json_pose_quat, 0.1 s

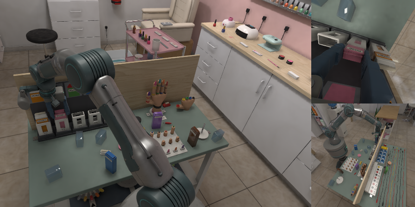R 709 -13 134, 6 -4 -100, 40 92 -1, 49. Base. Camera -98 290 878, 46 -62 -63, -74 -67 12
{"arm": {"position": [0.709, -0.013, 0.134], "rotation": [0.034, 0.204, 0.978, -0.015], "gripper": 0.049}, "base": [0.000, 0.000, 0.000]}

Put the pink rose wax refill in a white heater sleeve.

{"arm": {"position": [0.709, -0.014, 0.125], "rotation": [0.035, 0.203, 0.978, -0.015], "gripper": 0.043}}
